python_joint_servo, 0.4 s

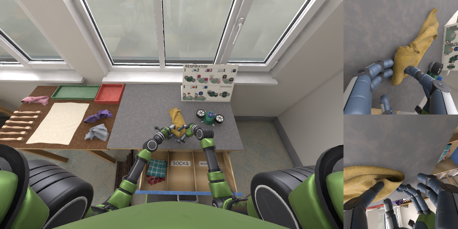R joints -7 -12 107 24 -52 -154, 447 -49 789, -1 65 -76, -98 15 14, 70, tips 0 -45 146, 12 43 147, -12 42 147. L joints -22 -18 105 64 -19 114, 472 -4 799, 48 -41 -77, 60 -50 63, 32, tips 0 25 145, 12 -24 147, -12 -24 146. Torso joints 609. Base. Head 0 57. Camera 101 0 1601, 54 0 -84, 0 -100 0
right.servo_j([-0.124, -0.218, 1.876, 0.418, -0.914, -2.690])
right.gripper.move(0.070)
right.move_thumb(0.000, -0.045, 0.146)
right.move_index(0.012, 0.043, 0.147)
right.move_middle(-0.012, 0.042, 0.147)
left.servo_j([-0.391, -0.312, 1.834, 1.123, -0.332, 1.984])
left.gripper.move(0.032)
left.move_thumb(0.000, 0.025, 0.145)
left.move_index(0.012, -0.024, 0.147)
left.move_middle(-0.012, -0.024, 0.146)
torso.move(0.609)
base.move(0.000, 0.000, 0.000)
head.move(0.002, 0.999)

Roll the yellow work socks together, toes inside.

right.servo_j([-0.125, -0.217, 1.873, 0.416, -0.915, -2.688])
right.move_thumb(0.000, -0.045, 0.145)
right.move_middle(-0.012, 0.043, 0.147)
left.servo_j([-0.399, -0.299, 1.785, 1.302, -0.298, 1.809])
